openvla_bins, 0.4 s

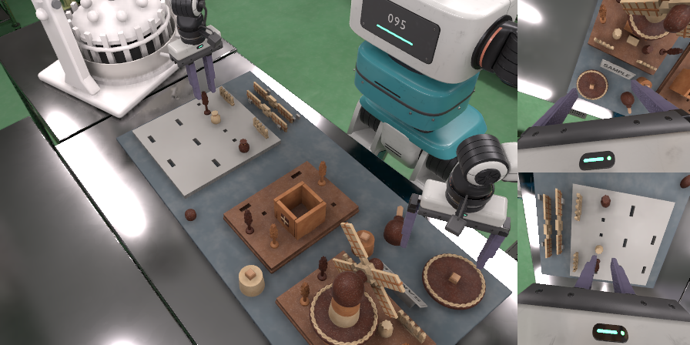R -146 -221 1305, 7 66 75, -81 48 -34, 34. L 348 147 916, 6 64 76, -93 -24 28, 128. Base. Camera 997, -6 -64 -77

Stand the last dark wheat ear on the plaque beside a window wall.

120 116 163 130 126 129 67 128 128 128 128 128 128 255 128 128 128
